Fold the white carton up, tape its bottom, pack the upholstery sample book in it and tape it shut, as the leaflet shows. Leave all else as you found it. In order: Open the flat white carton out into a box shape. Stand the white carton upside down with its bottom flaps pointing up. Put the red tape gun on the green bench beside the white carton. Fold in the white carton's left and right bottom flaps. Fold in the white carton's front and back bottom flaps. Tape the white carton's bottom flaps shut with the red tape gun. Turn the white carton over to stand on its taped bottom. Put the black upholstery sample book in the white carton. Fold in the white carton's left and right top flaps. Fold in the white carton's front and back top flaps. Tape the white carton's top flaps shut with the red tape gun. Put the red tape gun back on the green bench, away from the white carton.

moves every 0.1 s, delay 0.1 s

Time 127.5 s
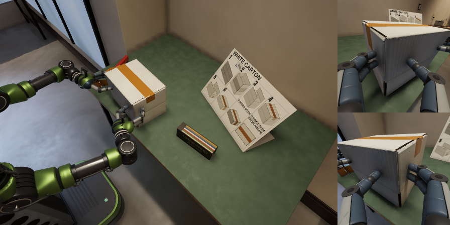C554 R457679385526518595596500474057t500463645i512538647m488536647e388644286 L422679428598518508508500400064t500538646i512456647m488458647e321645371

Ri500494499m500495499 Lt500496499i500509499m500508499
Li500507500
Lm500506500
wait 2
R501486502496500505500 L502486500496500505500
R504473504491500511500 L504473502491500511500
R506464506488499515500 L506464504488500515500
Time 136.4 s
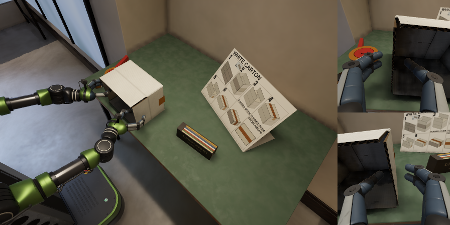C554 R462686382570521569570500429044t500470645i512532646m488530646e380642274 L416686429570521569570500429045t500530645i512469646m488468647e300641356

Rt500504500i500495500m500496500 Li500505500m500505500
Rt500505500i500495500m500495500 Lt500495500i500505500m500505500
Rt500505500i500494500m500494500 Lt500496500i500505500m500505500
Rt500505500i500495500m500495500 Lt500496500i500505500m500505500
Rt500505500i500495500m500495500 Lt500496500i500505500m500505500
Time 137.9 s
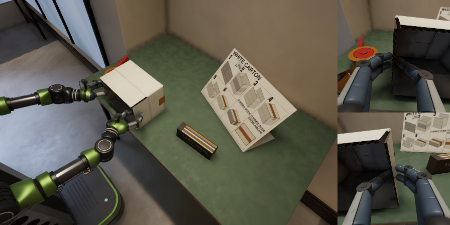C554 R462686382570521569570500429002t500491646i512510647m488510647e380642274 L416686429570521569570500429005t500512645i512490647m488489647e300641356

Rt500501500i500494500m500499500 Lt500496500i500501500m500505500
Rt500505498i500497499m500495498 Lt500496500i500499500m500505500
R500493501497500502500t500511494i500493496m500491495 L501493500497500503500t500498499i500503499m500502499
R501481502493500507500t500517491i500489494m500487494 L502481501493501507500t500493496i500509496m500506496
R502469504489500512500i500488494m500487494 L504469502489501511500t500487493i500513495m500511494
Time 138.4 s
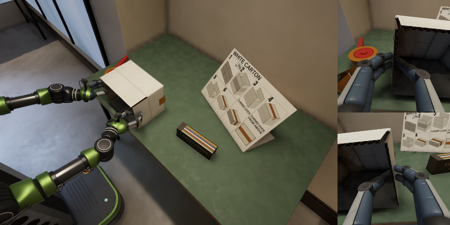C554 R462684382569525568570500429000t500493645i512508647m488509647e379642273 L417684429569525567570500428000t500509645i512491647m488492647e300641356

R503464504487500514500 L503465504486500514500t500486492i500513494m500512494
R504466504485500515500 L503466505485499516500t500487493
R506469504485500516500 L504469506485499516500
R507472504485501516500 L505472507485499516500
R507475505485501516500 L505475507485499516500
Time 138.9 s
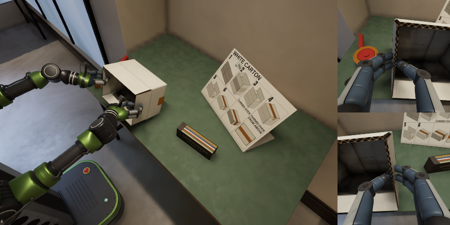C554 R464670384560553560571500429000t500493645i512508647m488508647e383643277 L419670431561553559569500428000t500508644i512492646m488493646e304642358

R507477506485501516500 L506478507485499516500
R507479506485500516500 L506480507485499516500
R508482507485500516500 L507482508484500516500
R508484507485500515500 L508484508484500516500
R509487508485500515500 L508487508485500516500
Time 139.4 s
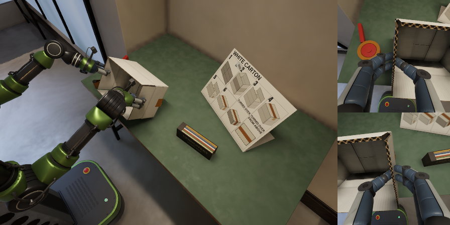C554 R467662387545578544570500429000t500493645i512508647m488508647e397645291 L421662434545578544570500428000t500508644i512492646m488493646e320645370

R509489508485500515500 L509489508485500515500
R509492509485500516500 L509492509485500515500
R509495509485500516500 L509495510485500515500
R510498510485500516500 L510498510485500516500
R511500510485500515500 L510501510485500516500
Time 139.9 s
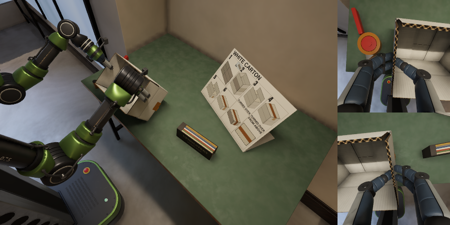C554 R471660391524594524570500429000t500493645i512508647m488508647e414642308 L425660438525594524570500428000t500508644i512492646m488493646e338642386

R511503510485500515500 L510503510485500516500
R510506510485501515500 L510506510485500515500
R510510510485500515500 L510509510485500515500
R510513510485500515500 L511513510485500515500
R511516510486500515500 L511516510486500515500
